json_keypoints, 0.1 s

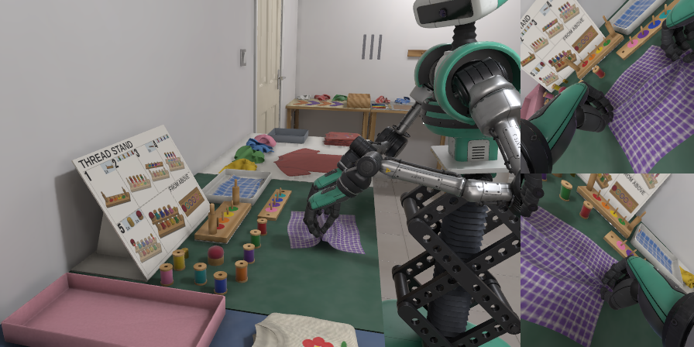R 397 129 14, 0 4 -100, 99 14 1, 8, tips 16 39 121, 21 60 124, 4 65 124, -12 60 122, -27 62 110. L 387 329 45, 0 -4 -100, -99 15 -1, 0, tips 16 -45 122, 21 -59 125, 4 -57 124, -12 -54 122, -28 -56 109. Base. Camera 331 1307 496, 21 -93 -30, -97 -22 1
{"right": {"points": [396.9, 124.2, 134.0, 383.1, 127.4, 14.0, 410.7, 131.4, 14.2], "thumb": [16.3, 39.5, 121.1], "index": [21.0, 60.1, 123.8], "middle": [4.1, 64.8, 124.4], "ring": [-12.4, 60.4, 122.0], "little": [-27.1, 62.4, 109.5]}, "left": {"points": [386.6, 333.5, 164.5, 377.0, 330.3, 44.5, 396.8, 327.4, 44.7], "thumb": [16.2, -44.9, 121.8], "index": [20.9, -58.9, 125.2], "middle": [4.2, -57.3, 124.3], "ring": [-12.1, -54.1, 121.8], "little": [-28.1, -55.9, 109.4]}, "base": [0.0, 0.0, 0.000]}

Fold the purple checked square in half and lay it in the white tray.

{"right": {"points": [395.9, 123.4, 132.0, 385.2, 127.1, 12.1, 405.0, 129.9, 12.1], "thumb": [16.3, 45.5, 119.1], "index": [21.0, 56.1, 122.9], "middle": [4.1, 59.8, 123.4], "ring": [-12.4, 59.4, 122.0], "little": [-27.1, 61.4, 109.5]}, "left": {"points": [386.7, 333.5, 164.8, 377.2, 330.3, 44.8, 397.0, 327.4, 45.0], "thumb": [17.0, -54.0, 117.9], "index": [20.4, -49.9, 122.2], "middle": [4.3, -54.9, 123.4], "ring": [-12.1, -54.0, 121.8], "little": [-28.0, -55.8, 109.5]}, "base": [0.0, -0.3, 0.000]}
